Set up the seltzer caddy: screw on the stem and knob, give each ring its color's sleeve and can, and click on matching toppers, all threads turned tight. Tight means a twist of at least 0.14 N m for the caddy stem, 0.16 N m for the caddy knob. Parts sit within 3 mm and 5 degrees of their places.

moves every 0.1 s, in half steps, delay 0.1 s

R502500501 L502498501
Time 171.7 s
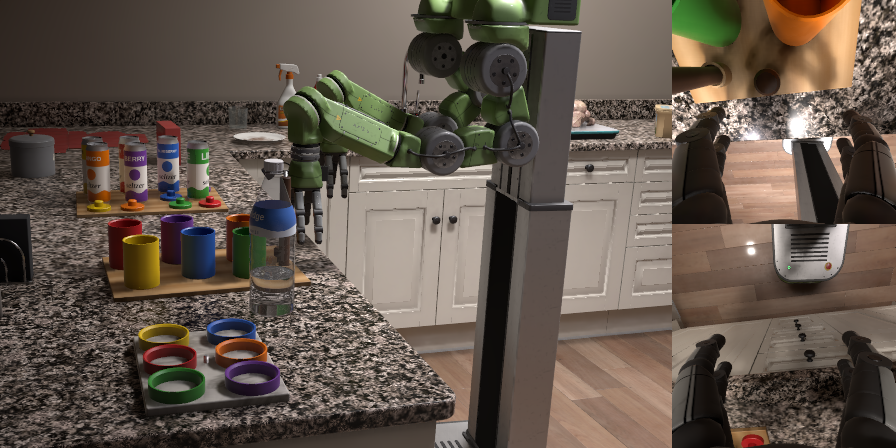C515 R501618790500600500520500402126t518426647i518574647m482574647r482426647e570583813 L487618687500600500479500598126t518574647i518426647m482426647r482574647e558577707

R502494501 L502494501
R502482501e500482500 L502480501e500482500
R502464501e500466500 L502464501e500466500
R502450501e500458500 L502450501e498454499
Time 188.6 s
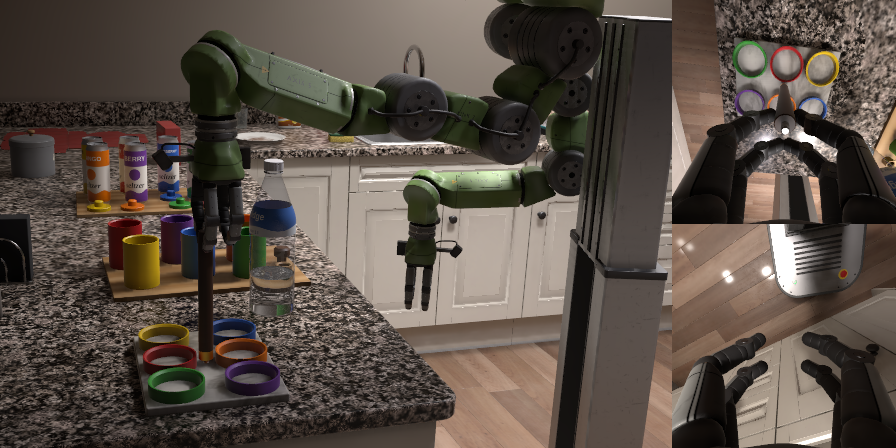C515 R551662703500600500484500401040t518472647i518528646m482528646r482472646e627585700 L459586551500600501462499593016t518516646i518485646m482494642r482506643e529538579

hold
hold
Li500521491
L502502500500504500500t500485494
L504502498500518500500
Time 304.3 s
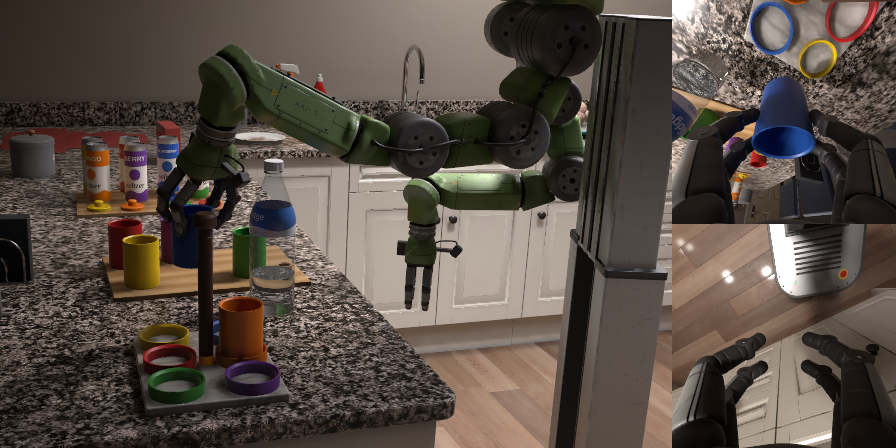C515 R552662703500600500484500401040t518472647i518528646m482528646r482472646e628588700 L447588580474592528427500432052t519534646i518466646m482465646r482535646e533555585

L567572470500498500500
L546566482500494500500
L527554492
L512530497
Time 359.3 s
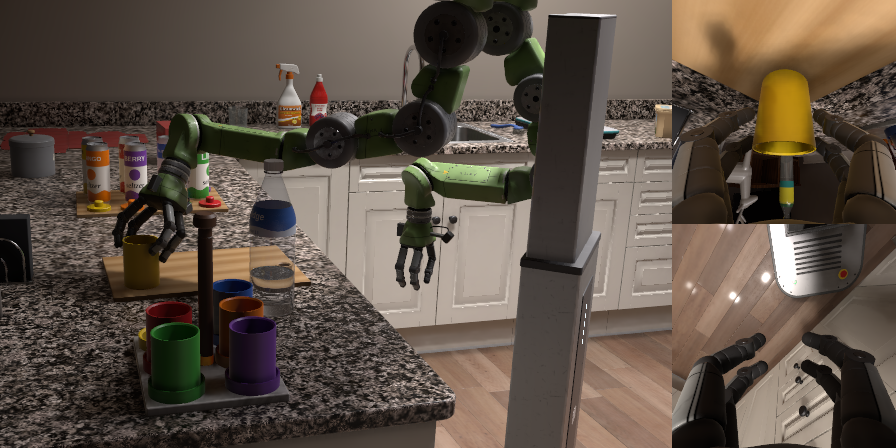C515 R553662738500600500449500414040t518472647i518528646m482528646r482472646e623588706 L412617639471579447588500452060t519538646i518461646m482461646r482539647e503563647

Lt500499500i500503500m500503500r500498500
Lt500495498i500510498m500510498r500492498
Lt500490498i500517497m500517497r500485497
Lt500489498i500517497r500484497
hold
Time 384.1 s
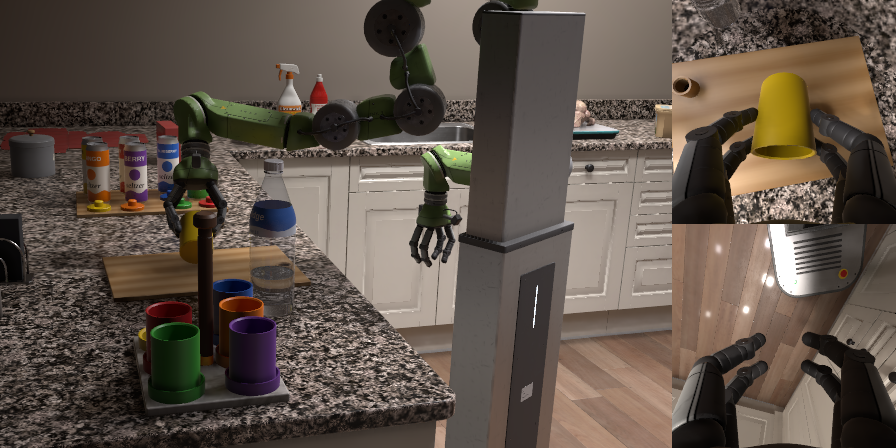C515 R568662783500600500423500437040t518472647i518528646m482528646r482472646e623589730 L432615671506589456401500486055t519535646i518464646m482465646r482535646e504562687

L505486491535510504500e515504481
Re500500500 L505488491535510502500e511506482
L505490491535510502500e505506481
L504490489535512500500e501500482
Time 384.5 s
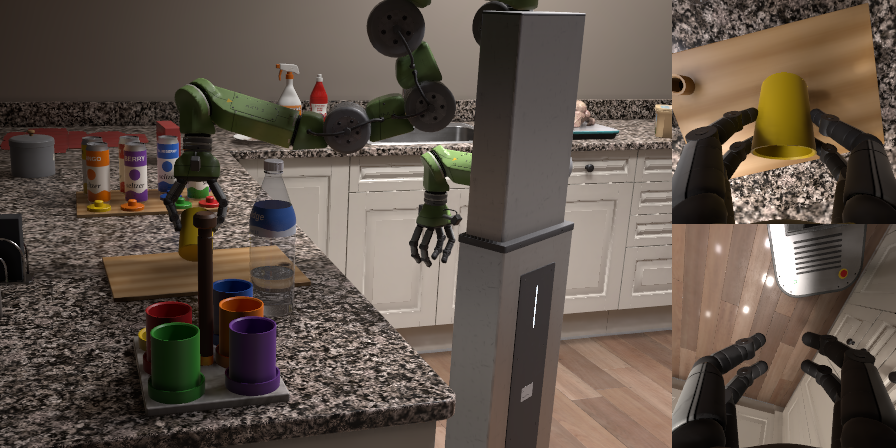C515 R568662783500600500423500437040t518472647i518528646m482528646r482472646e623589730 L433613670501598480400500493055t519535646i518464646m482465646r482535646e508563683

L504494489535512500500e497494480
L502494489535512500500e493492481
L503498491534514498500
L503498491534514498500
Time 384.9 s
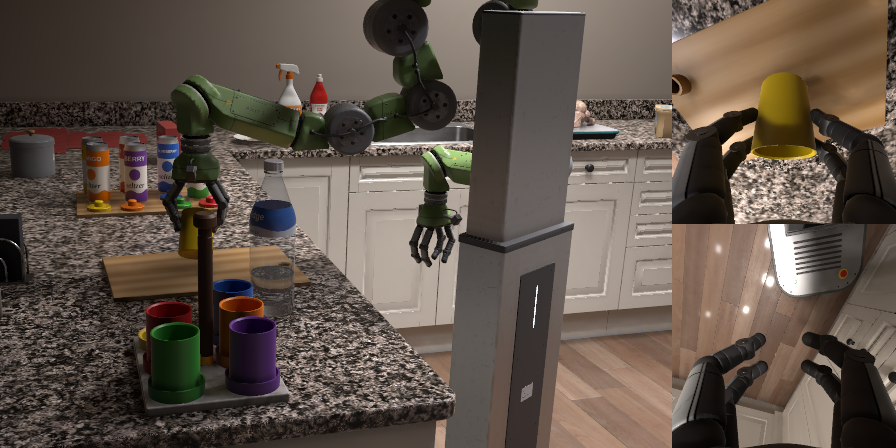C515 R568662783500600500423500437040t518472647i518528646m482528646r482472646e623588730 L433612669500600509400500503055t519535646i518464646m482465646r482535646e507562677

L502500489534514497500
L500500490534514497500
L500502490534514497500
L500504490532516495500
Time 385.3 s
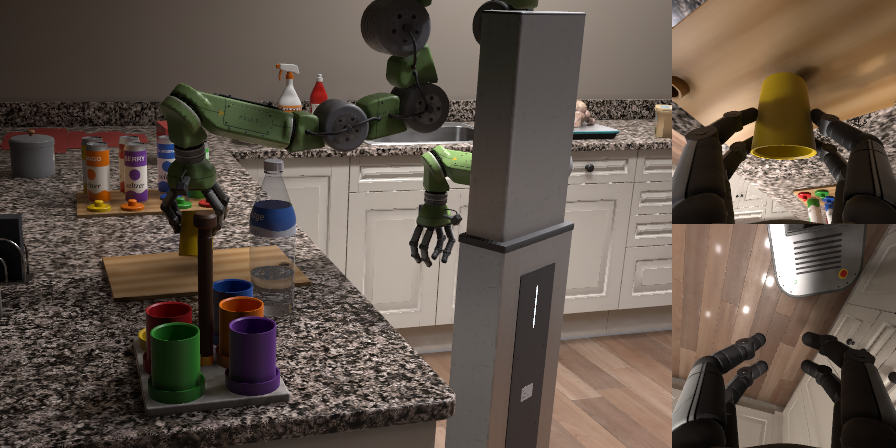C515 R568662783500600500423500437040t518472647i518528646m482528646r482472646e623588730 L433612668504595530401500512055t519535646i518464646m482465646r482535646e503560673

L498506490531516493500
L498506490531516493500
L499506492528514496500
L501504494522510496500
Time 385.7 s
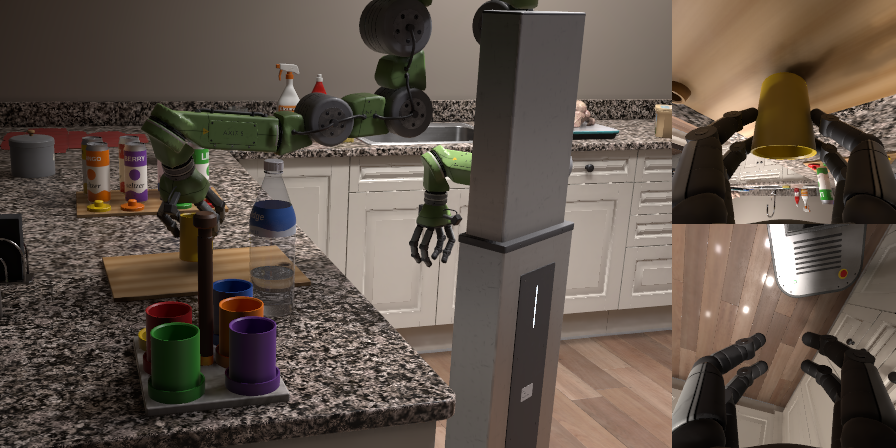C515 R568662783500600500423500437040t518472647i518528646m482528646r482472646e623588730 L433613666513585551403501524055t519535646i518464646m482465646r482535646e495556666

L502502498512506498500
hold
hold
hold
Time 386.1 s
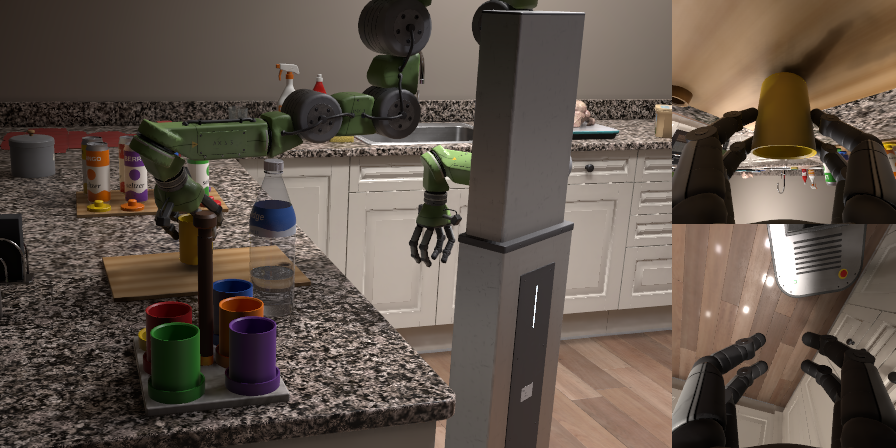C515 R568662783500600500423500437040t518472647i518528646m482528646r482472646e623588730 L432614665517579559404499529055t519535646i518464646m482465646r482535646e490554663

hold
hold
hold
L502500502
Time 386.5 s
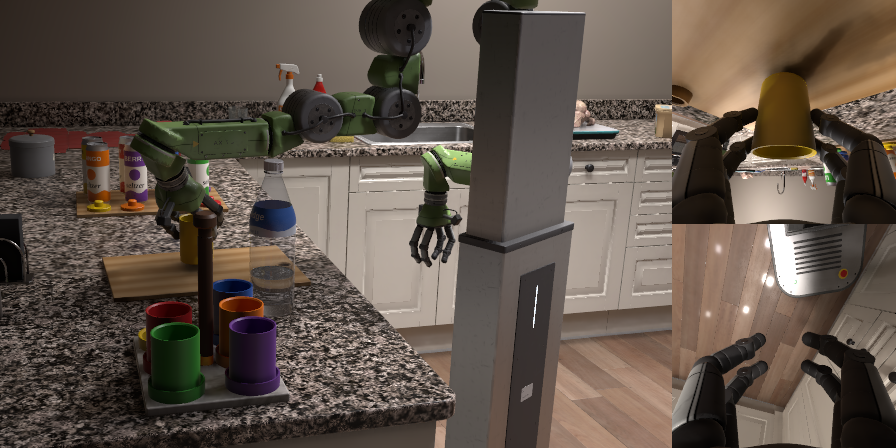C515 R568662783500600500423500437040t518472647i518528646m482528646r482472646e623588730 L433614666517579558404500529055t519535646i518464646m482465646r482535646e490554663

hold
hold
hold
hold
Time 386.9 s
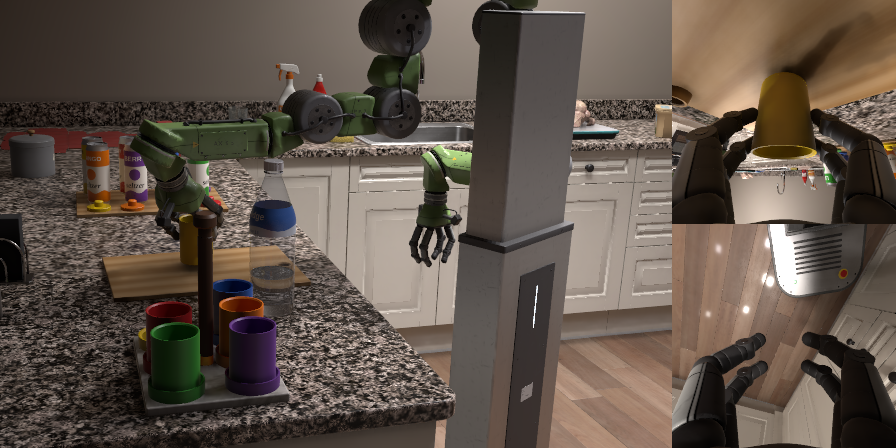C515 R568662783500600500423500437040t518472647i518528646m482528646r482472646e623588730 L433614666517579558404500529055t519535646i518464646m482465646r482535646e491555663

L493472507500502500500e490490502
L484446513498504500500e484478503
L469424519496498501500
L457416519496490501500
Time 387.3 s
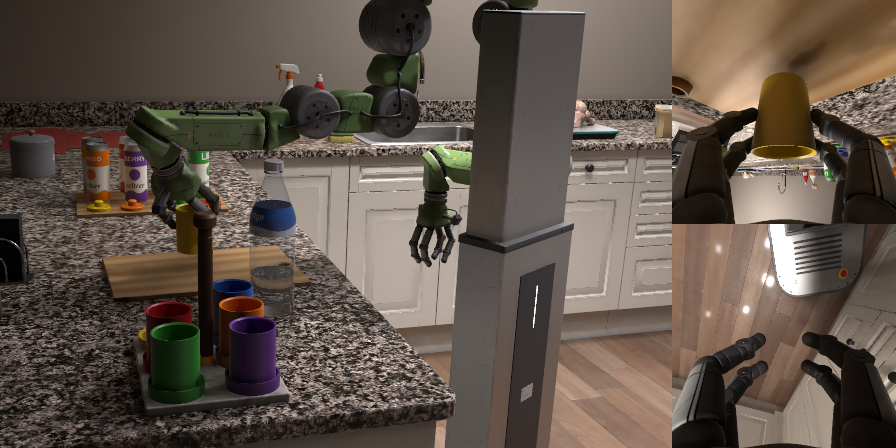C515 R568662783500600501423500437040t518472647i518528646m482528646r482472646e623588730 L429605668517580557404500529055t519535646i518464646m482465646r482535646e488550664

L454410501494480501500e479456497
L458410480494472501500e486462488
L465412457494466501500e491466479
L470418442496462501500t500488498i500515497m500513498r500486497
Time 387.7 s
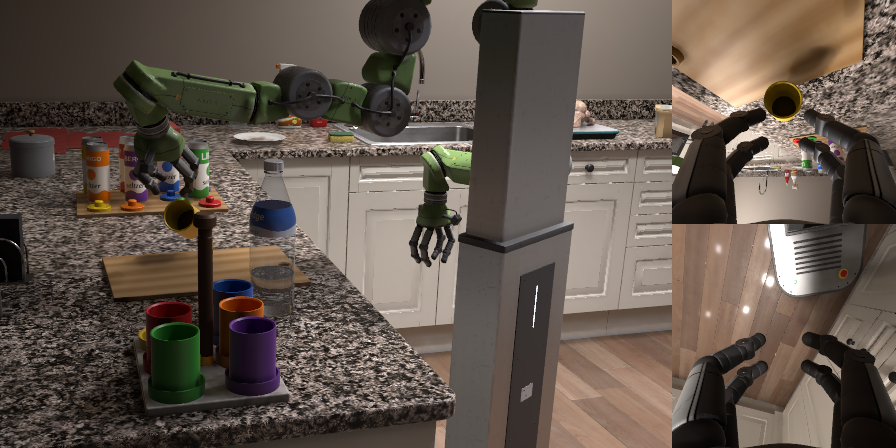C515 R568662783500600500423500437040t518472647i518528646m482528646r482472646e623588730 L420589666508582556401500514036t519527645i518475645m482477644r482523644e485543663

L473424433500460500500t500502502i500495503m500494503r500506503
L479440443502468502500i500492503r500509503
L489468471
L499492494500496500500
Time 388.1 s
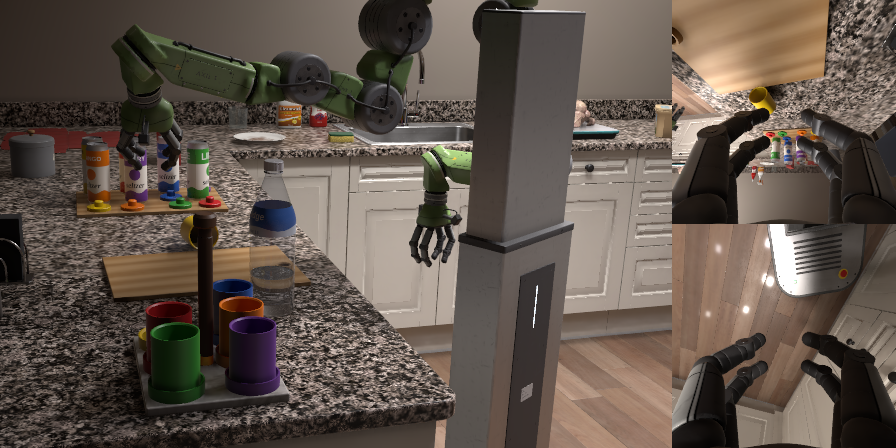C515 R568662783500600500423500437040t518472647i518528646m482528646r482472646e623588730 L414575654494582556401500490037t519527647i518474646m482475646r482526646e484536657

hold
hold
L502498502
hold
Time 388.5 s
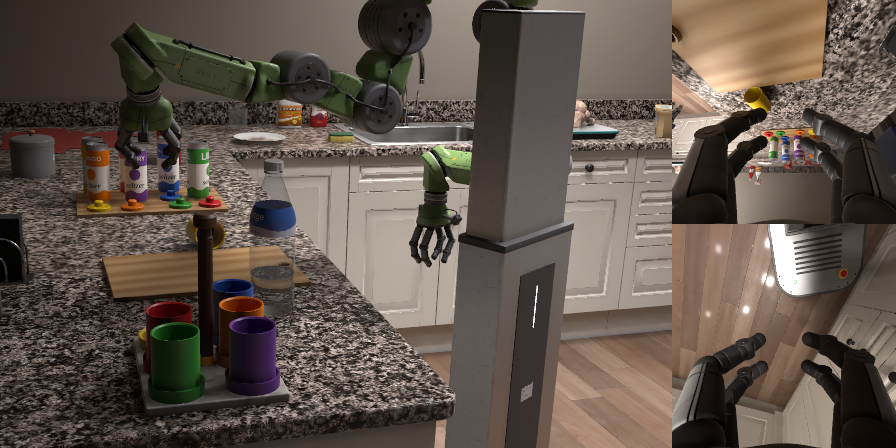C515 R568662783500600500423500437040t518472647i518528646m482528646r482472646e623588730 L414575654494583556401500489039t519528647i518473647m482473647r482528646e484535656

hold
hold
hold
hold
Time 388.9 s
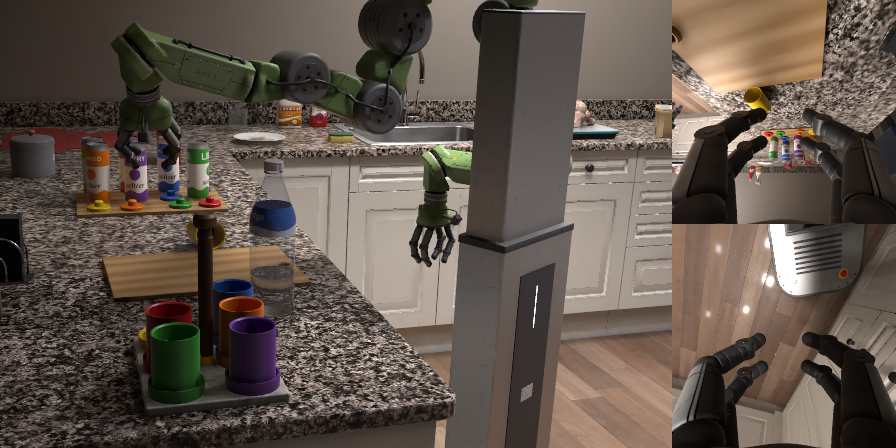C515 R568662783500600500423500437040t518472647i518528646m482528646r482472646e623588730 L414575654494583556401500490039t519528647i518473647m482473647r482528646e484535656

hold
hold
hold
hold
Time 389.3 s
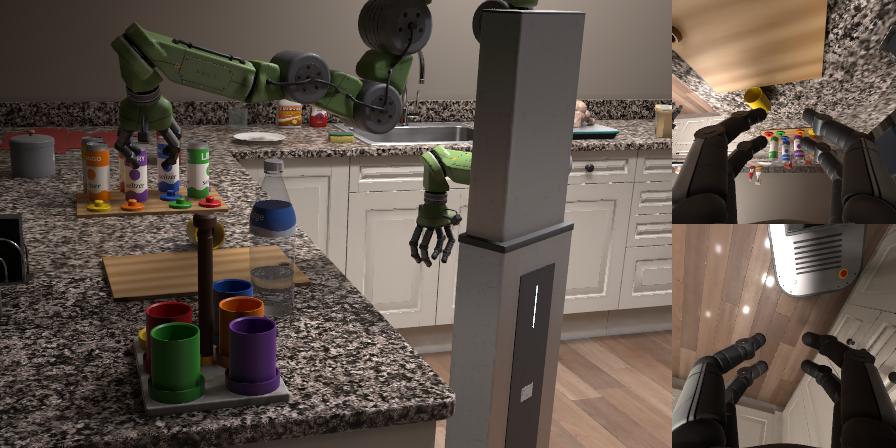C515 R568662783500600500423500437040t518472647i518528646m482528646r482472646e623588730 L414575654494583556401500490039t519528647i518473647m482473647r482528646e484535656

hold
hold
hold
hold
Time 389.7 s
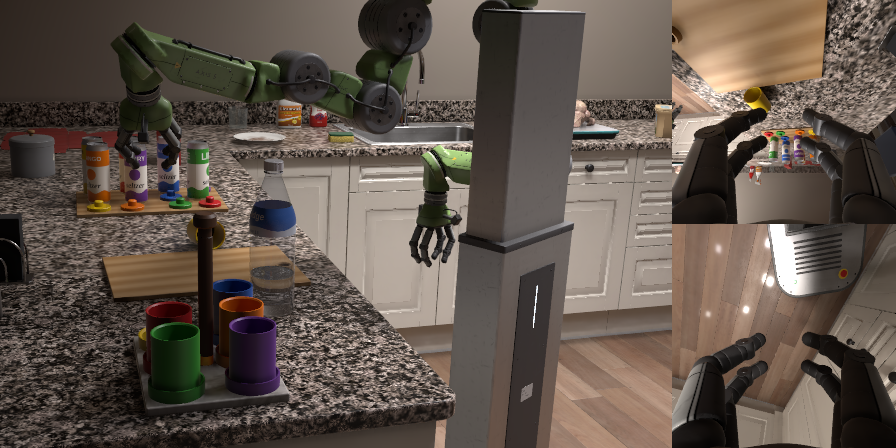C515 R568662783500600500423500437040t518472647i518528646m482528646r482472646e623588730 L414575654494583556401500490039t519528647i518473647m482473647r482528646e484535656

hold
hold
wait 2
L491494510490480500500t500501500i500498500m500498500r500501500
L477490520479460495500t500507500i500493500m500493500r500507500
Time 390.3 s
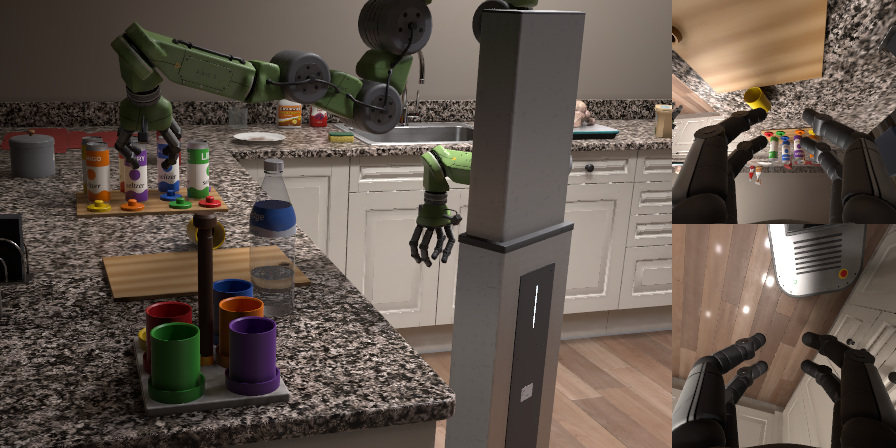C515 R568662783500600500423500437040t518472647i518528646m482528646r482472646e623588730 L414575654494583556401500488039t519528647i518473647m482473647r482528646e484535656

L465494532472444490500t500512500i500487500m500487500r500512500
L456504542467434487500t500516500i500484500m500484500r500516500
L453512548467428483500t500514500i500485500m500485500r500515500
L457518549470426480500
